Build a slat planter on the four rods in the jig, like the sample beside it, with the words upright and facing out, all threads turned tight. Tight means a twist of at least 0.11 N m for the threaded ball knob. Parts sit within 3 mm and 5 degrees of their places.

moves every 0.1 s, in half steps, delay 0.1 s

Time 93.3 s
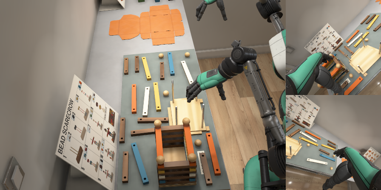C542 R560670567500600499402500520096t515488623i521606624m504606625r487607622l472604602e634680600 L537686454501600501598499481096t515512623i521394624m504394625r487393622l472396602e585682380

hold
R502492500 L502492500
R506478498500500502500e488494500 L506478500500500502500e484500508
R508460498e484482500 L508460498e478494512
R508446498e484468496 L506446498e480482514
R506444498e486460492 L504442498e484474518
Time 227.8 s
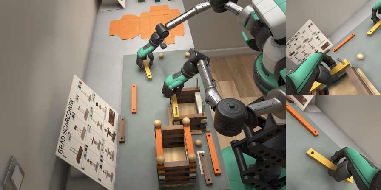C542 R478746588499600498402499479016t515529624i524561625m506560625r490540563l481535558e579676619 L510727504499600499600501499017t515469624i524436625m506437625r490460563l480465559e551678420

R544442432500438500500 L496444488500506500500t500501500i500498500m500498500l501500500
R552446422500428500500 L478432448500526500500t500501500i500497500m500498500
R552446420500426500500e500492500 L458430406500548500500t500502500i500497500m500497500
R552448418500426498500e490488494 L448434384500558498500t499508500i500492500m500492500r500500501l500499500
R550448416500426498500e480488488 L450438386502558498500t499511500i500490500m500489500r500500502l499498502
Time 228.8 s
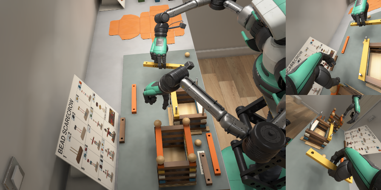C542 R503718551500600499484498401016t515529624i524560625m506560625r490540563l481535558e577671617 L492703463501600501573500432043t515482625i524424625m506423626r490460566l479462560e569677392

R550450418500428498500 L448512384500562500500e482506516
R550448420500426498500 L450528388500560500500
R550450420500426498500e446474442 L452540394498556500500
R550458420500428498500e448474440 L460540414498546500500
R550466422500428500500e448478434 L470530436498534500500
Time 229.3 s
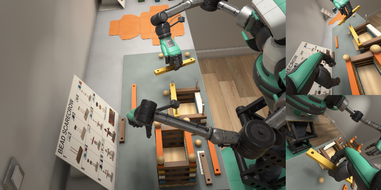C542 R516706531500600499547499412016t515529624i524560625m506560625r490540563l481535558e565666606 L480708435502600501531500405043t515482625i524424625m506423626r490460566l479461560e564679397

R552482422500426500500e450486428 L486516466498520500500
R552494422500428500500e452494422 L496506488
R552502420500428498500e454498416 L500500498
R552504420500428498500e458498410
R552510420500428500500e464498406
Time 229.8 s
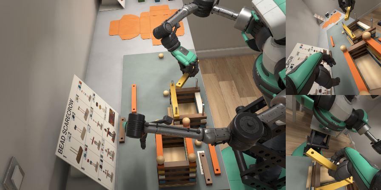C542 R530703508500600500593500463016t515529624i524560625m506560625r490540563l481535558e550662582 L477711429502600501519500402043t515482625i524424625m506423626r490460566l479461560e558678405

R550516424500432500500e470500404
R538522442500446500500 L500498500
R526524462500464500500
R512520484498482500500
R504506496
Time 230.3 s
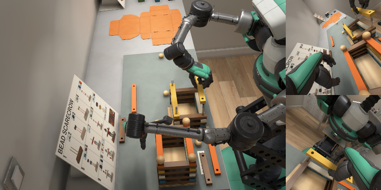C542 R539708495500600500600500504016t515529624i524560625m506560625r490540563l481535558e546664567 L477711428502600500519500402043t515482625i524424625m506423626r490460566l479461560e558678405

hold
hold
R500500500
R502504500502500502500
R502508500502500506500
R502510500500500508500
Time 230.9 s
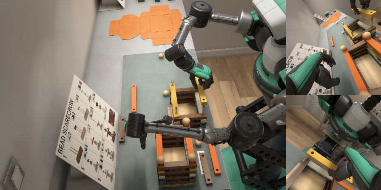C542 R539709495500600500600500505016t515529624i524560625m506560625r490540563l481535558e546664566 L477711429502600500519500402043t515482625i524424625m506423626r490460566l479461560e558679405

R502512500
R502512500
R500512500
R500512500
R502512500
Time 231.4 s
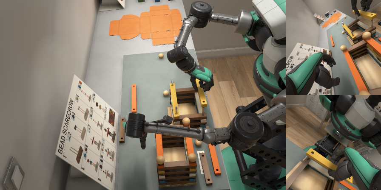C542 R539712495496600500600504504016t515529624i524560625m506560625r490540563l481535558e545665567 L477711429502600500519500402043t515482625i524424625m506423626r490460566l479461560e558679405

R502512502
R502510502
R500508500
R500506498
R502504498
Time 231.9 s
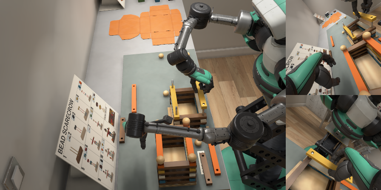C542 R539715496496600500600504504016t515529624i524560625m506560625r490540563l481535558e545666567 L477711429502600500519500402043t515482625i524424625m506423626r490460566l479461560e558679405

R502504498
R502504500e500496498
Re502490500
hold
R500498500
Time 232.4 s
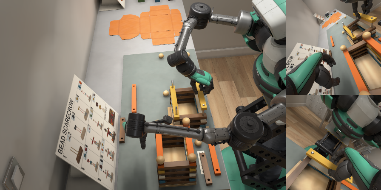C542 R539716495496600500600504504016t515529624i524560625m506560625r490540563l481535558e545666567 L477712429502600500519500402043t515482625i524424625m506423626r490460566l479461560e558679405

hold
R500504500
R500512500500500498500
R500526502
R500540502
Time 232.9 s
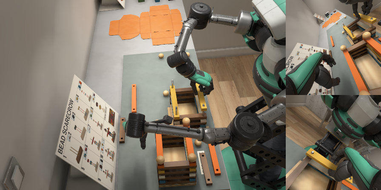C542 R539719495497600500600503504016t515529624i524560625m506560625r490540563l481535558e545667567 L477711429502600500519500402043t515482625i524424625m506423626r490460566l479461560e558679405

R500544500
R500538500
R500524500
hold
hold
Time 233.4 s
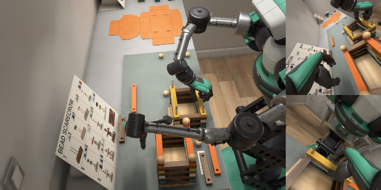C542 R539726495497600500600503504016t515529624i524560625m506560625r490540563l481535558e544671567 L477711429502600500519500402043t515482625i524424625m506423626r490460566l479461560e558679405

hold
Rt501517495i499492497m500493497l500500501 L488514524502480502500
R500494500t500505499i500498499m500498499l500500501 L476532550504458502500
R500470502t500499500i500501500m500501500l501500500 L466548574506440502500
R494444508500508500500t500499500i500501500m500501500l501500500e506474510 L460554586506428504500
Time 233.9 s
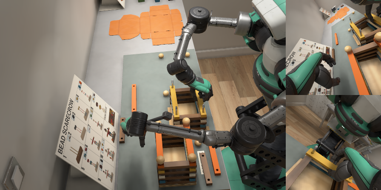C542 R539726495497600500600503504018t515528624i524561625m506561625r490540563l481535559e544671567 L474716435502600502537501407043t515482625i524424625m506423626r490460566l479461560e559681403

R472430536500538500500t500498500i500502500m500502500e516466548 L458558594506422506500
R448432568500570498500t500498500i500502500m500502500e528468586 L458558598506422508500
R436440584500582498500t500494500i500507500m500507500r500500501l500501500 L458558600506422508500
R438450580500580498500t500490500i500512500m500512500r500500502l499501500 L458560604506422508500
R442466572500576498500t500492500m500511500 L458560600504422510500
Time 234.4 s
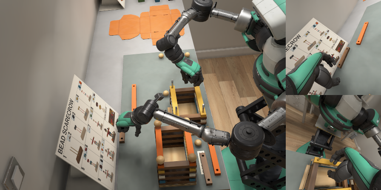C542 R528710508498600501591502460028t515523624i524567625m506567625r491540563l481535558e549665581 L463731458496600505586506450043t515482625i524424625m506423626r490460566l479461560e560686402

R444482570498574500500i499507500r500500502l500501500e540496574 L458558596502424510500e456504586
R444492572500572500500t500499500l500501500e544496568 L464548580502438510500e460508588
R444494572500572500500l500501500e544498564 L474536560500454508500e470510578
R446502572500574500500l500501500e544506558 L488522530500474506500
R446506570498574500500l500501500e544510556
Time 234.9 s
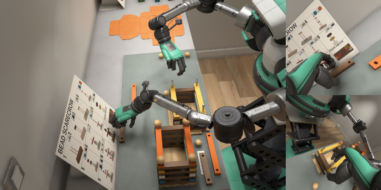C542 R514706527501600500548500412044t515517624i523576625m506576625r491540565l479537558e559664599 L454743477488599501599512500043t515482625i524424625m506423626r490460566l479461560e550688421

R446514570498574502500l500501500e544510550 L498500498
R446518568500570502500l500501500e542508542
R456514556500558502500e534506532
R468510542500542500500l500501501e522506520
R484504522500524500500e514504512
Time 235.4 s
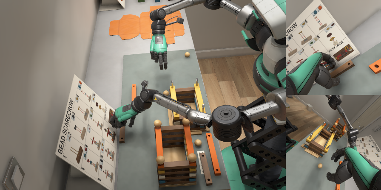C542 R501709543500600499491499400044t515517624i523576625m506576625r491540565l479538558e570666611 L453744478486599501599514502043t515482625i524424625m506423626r490460566l479461560e550689423

R494502508e506498504
hold
L502498500
hold
L500502500
